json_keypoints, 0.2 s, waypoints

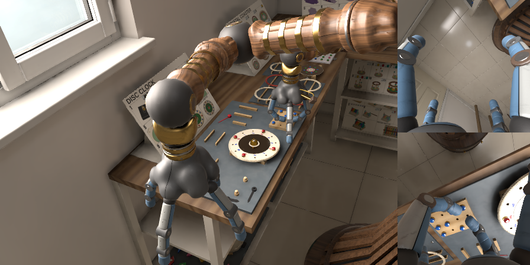R 454 -179 55, 0 1 -100, 95 32 1, 18, tips 0 -19 163, 146 0 158, 0 18 163, -146 0 158. L 445 549 292, 0 0 -100, 0 -100 0, 195, tips 0 110 179, 110 0 179, 0 -110 179, -110 0 179. Camera 141 940 867, 45 -67 -59, -87 -48 -11
{"right": {"points": [453.5, -179.7, 174.7, 436.1, -184.8, 54.6, 471.8, -172.8, 54.8], "thumb": [0.0, -18.8, 162.9], "index": [145.6, 0.0, 157.8], "middle": [-0.3, 18.4, 162.8], "ring": [-145.6, 0.0, 157.7]}, "left": {"points": [445.6, 548.7, 411.7, 445.4, 441.0, 291.6, 445.4, 656.4, 291.8], "thumb": [0.0, 109.7, 178.8], "index": [109.8, 0.0, 178.8], "middle": [0.0, -109.8, 178.8], "ring": [-109.8, 0.0, 178.8]}}

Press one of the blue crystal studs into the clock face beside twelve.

{"right": {"points": [454.2, -183.2, 166.0, 436.4, -189.4, 46.0, 472.2, -177.5, 46.0], "thumb": [0.0, -19.0, 163.1], "index": [144.7, 0.0, 158.1], "middle": [-0.3, 18.7, 163.0], "ring": [-145.8, 0.0, 157.5]}, "left": {"points": [445.6, 549.0, 411.3, 445.5, 441.4, 291.3, 445.6, 656.8, 291.4]}}
